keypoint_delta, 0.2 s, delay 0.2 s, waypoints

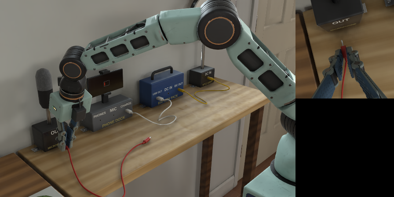R -244 524 888, -23 94 24, 71 0 70, 11. Base. Camera 575, 0 40 92, 100 1 0

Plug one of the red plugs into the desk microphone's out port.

R492498518504501504497501496 B500500500
